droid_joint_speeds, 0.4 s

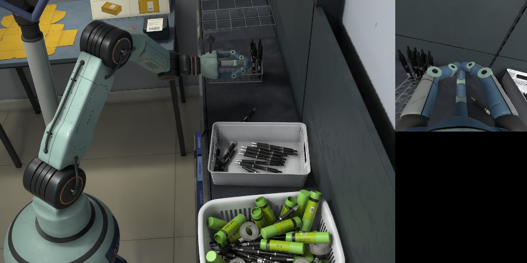R joints -58 36 101 -119 69 -108, 505 453 146, 100 7 -7, 4 -94 -32, 0, tips 0 -8 147, 6 3 148, -6 3 148. Torso joints 293. Base. Camera 434 -744 1012, -7 72 -69, 100 1 -8

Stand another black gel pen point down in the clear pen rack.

[0.00, 0.00, 0.00, 0.00, 0.00, 0.00, 0.09, 0.000, -0.179, 0.008, 0.163, 0.093, 0.011, -0.162, 0.093, 0.011, 0.000, 0.000, 0.000, 0.000]
